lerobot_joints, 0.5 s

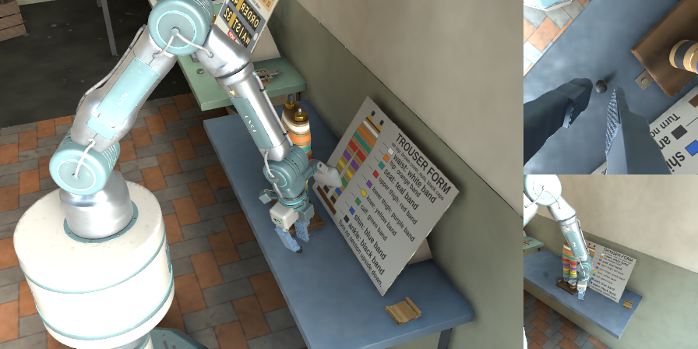R joints 28 32 124 32 19 7, 465 -187 45, 19 9 -98, 89 41 21, 23. Torso joints 109. Base. Camera -8 -1138 1041, 29 74 -60, 92 -39 -4
{"j1.pos": 28.5, "j2.pos": 32.4, "j3.pos": 123.9, "j4.pos": 31.6, "j5.pos": 18.9, "j6.pos": 7.0, "grip.pos": 26, "t1.pos": 108.6, "forward.pos": 0.0, "left.pos": 0.0, "turn_left.pos": 0.0}

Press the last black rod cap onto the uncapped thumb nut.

{"j1.pos": 28.2, "j2.pos": 34.8, "j3.pos": 123.6, "j4.pos": 35.2, "j5.pos": 17.1, "j6.pos": 3.6, "grip.pos": 26, "t1.pos": 108.6, "forward.pos": 0.0, "left.pos": 0.0, "turn_left.pos": 0.0}
